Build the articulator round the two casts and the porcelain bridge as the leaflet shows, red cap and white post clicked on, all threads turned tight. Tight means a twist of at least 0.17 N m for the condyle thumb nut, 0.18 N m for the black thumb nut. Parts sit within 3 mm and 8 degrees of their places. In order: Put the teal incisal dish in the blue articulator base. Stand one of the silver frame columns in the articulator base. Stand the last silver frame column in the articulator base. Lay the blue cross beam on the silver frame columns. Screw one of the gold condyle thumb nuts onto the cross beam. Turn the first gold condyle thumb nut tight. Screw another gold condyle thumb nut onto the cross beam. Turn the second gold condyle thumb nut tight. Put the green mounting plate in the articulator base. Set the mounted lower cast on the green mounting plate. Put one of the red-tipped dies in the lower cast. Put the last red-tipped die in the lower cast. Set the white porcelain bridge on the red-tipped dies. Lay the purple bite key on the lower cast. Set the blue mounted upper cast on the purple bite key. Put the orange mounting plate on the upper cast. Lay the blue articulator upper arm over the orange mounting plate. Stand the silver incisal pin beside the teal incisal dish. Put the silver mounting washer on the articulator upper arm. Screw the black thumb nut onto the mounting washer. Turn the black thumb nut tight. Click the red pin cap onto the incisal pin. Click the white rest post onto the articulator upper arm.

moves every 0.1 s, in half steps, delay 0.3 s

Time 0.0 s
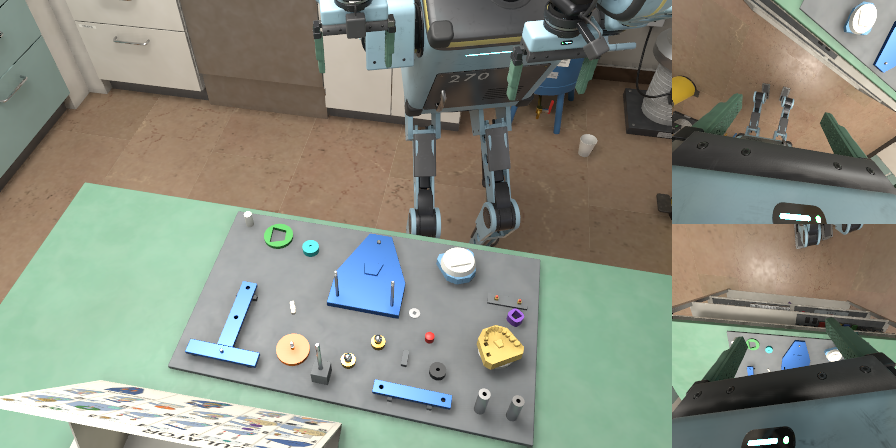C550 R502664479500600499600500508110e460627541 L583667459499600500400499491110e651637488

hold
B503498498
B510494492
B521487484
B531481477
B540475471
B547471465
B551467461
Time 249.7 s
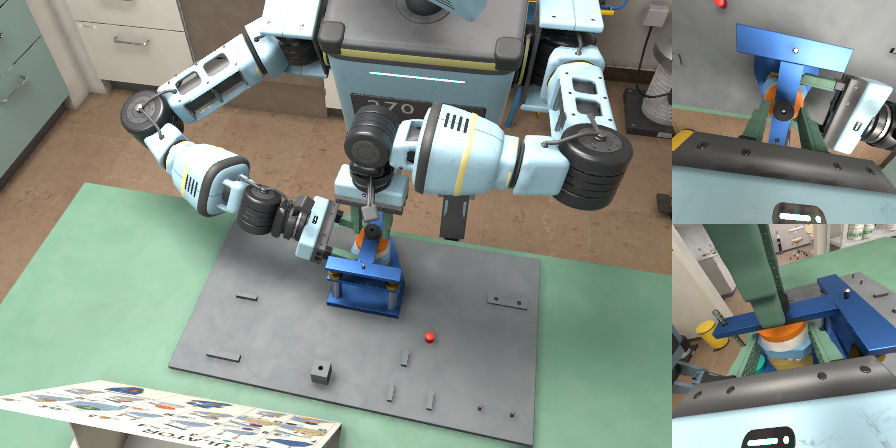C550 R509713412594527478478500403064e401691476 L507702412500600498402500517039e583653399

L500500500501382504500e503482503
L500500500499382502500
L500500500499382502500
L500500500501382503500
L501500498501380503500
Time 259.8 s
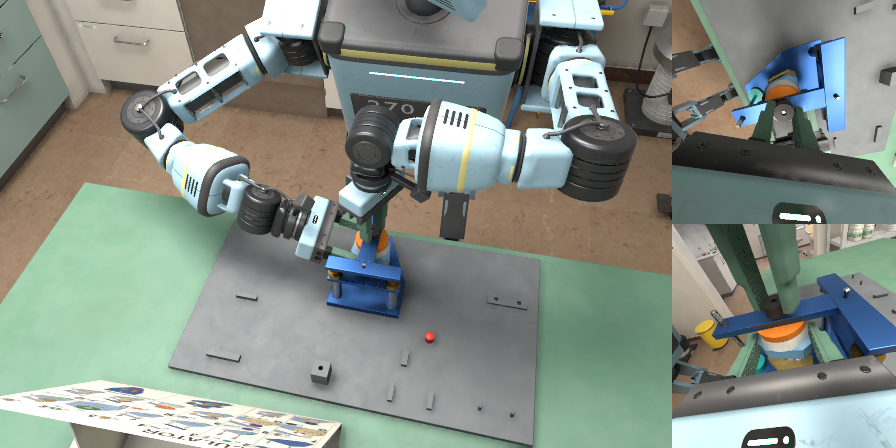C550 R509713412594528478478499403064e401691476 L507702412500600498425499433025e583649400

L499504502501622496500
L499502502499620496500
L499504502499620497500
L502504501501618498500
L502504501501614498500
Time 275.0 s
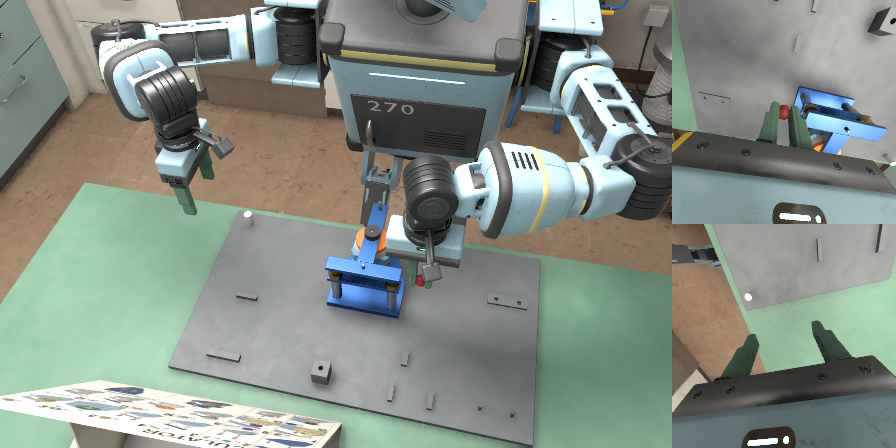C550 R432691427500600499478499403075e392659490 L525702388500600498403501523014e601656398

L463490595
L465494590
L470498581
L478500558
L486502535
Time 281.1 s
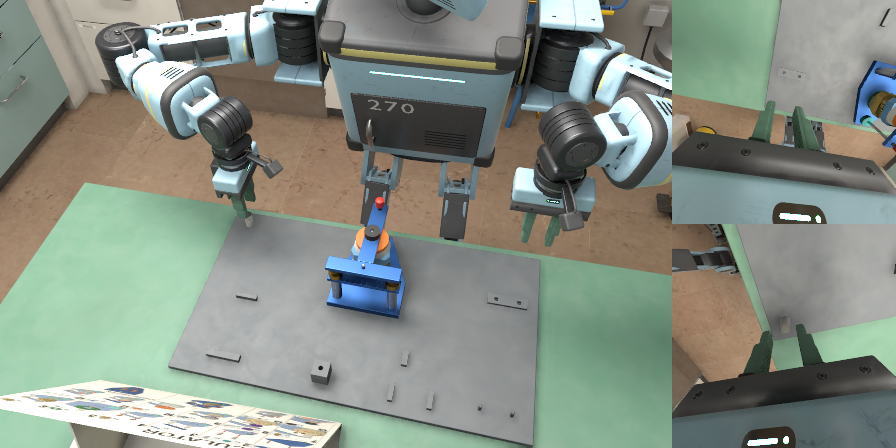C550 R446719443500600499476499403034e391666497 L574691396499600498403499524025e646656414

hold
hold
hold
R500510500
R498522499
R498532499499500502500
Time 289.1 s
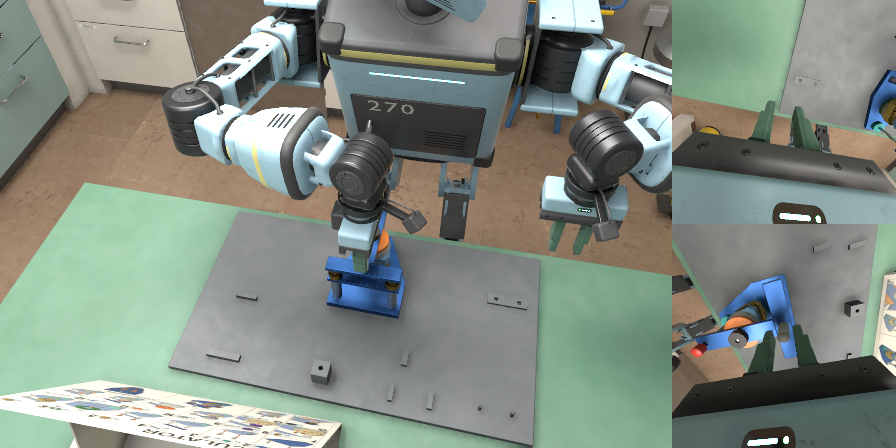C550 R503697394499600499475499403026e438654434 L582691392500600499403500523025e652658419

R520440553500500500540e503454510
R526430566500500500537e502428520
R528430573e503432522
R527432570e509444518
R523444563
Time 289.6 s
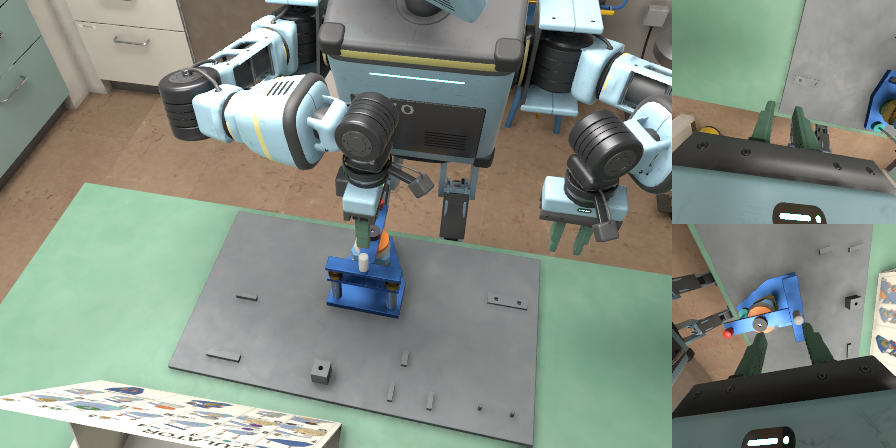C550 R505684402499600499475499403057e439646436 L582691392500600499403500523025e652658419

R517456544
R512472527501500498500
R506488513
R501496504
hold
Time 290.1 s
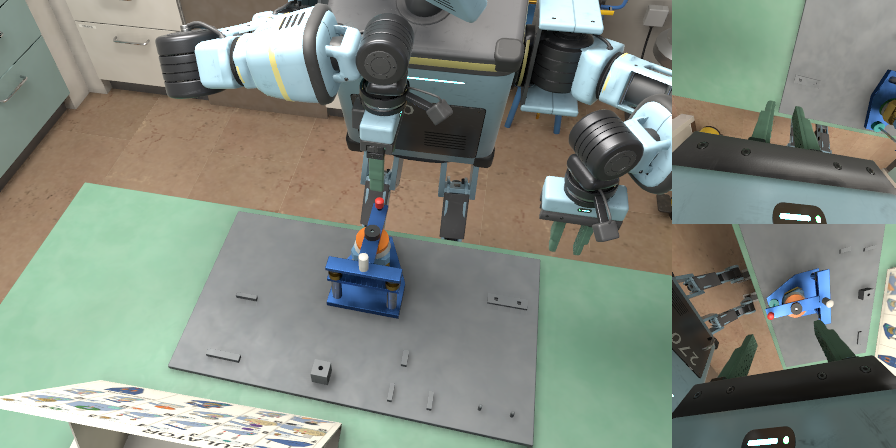C550 R512668419499600499475498403080e440632440 L582691392500600499403500523025e652658419

hold
hold
hold
hold
hold
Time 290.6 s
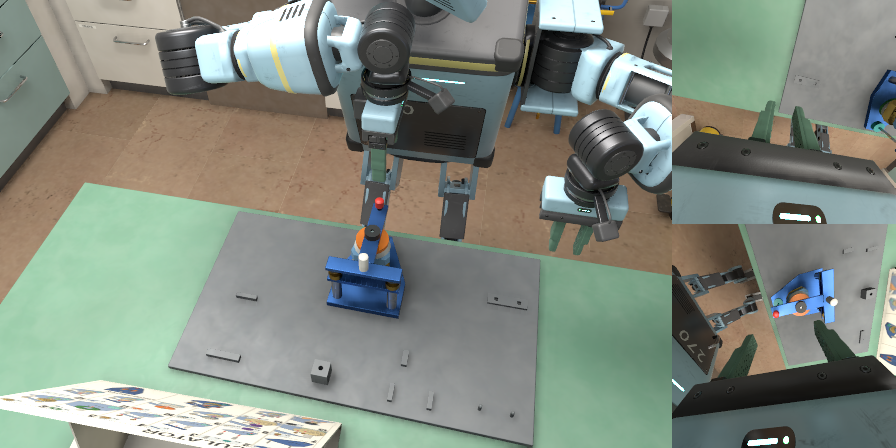C550 R512666420499600499475499403080e440631441 L582691392500600499403500523025e652658419

hold
hold
hold
hold
hold
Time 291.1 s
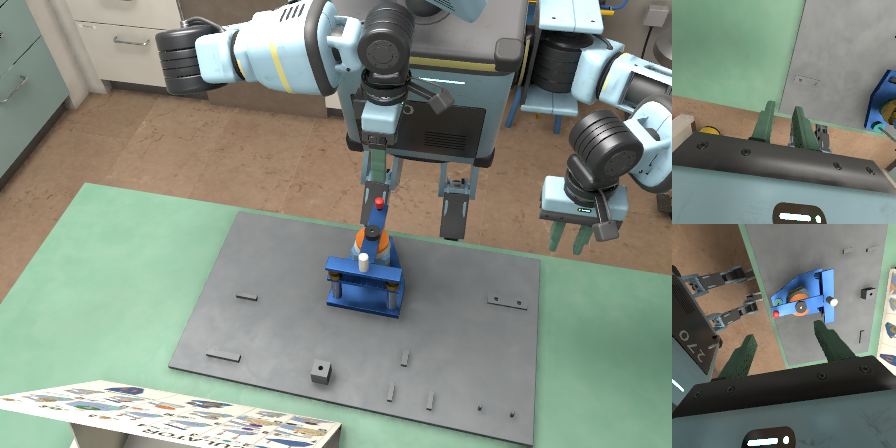C550 R512666420499600499475499403080e440631441 L582691392500600499403500523025e652658419

done
